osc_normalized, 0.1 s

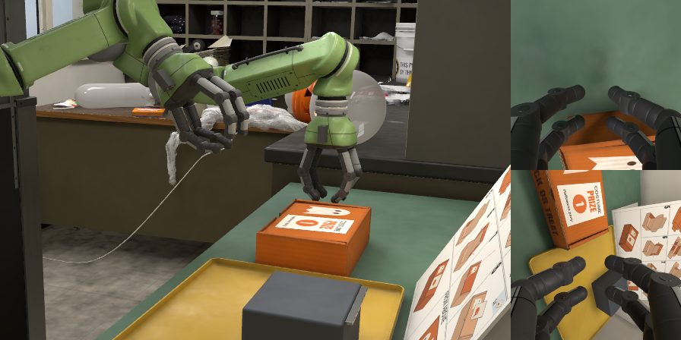R 397 -71 208, 69 -15 -71, 68 -20 71, 19, tips 18 -18 146, 18 17 147, -18 17 146, -18 -18 146. L 529 169 70, 3 -1 -100, 97 -24 3, 23, tips 18 20 147, 18 -19 147, -18 -19 147, -18 19 147. Base. Camera 669 -995 369, -23 95 -22, 97 24 3

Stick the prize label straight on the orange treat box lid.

[-0.002, 0.000, 0.001, 0.000, 0.000, 0.000, 0.71, 0.000, 0.000, 0.000, 0.000, 0.000, 0.000, 0.000, 0.000, 0.000, 0.000, 0.000, 0.000, -0.026, -0.099, -0.001, 0.000, 0.000, 0.000, 0.63, 0.000, 0.000, 0.000, 0.000, 0.000, 0.000, 0.000, 0.000, 0.000, 0.000, 0.000, 0.000, 0.000, 0.001, 0.002]
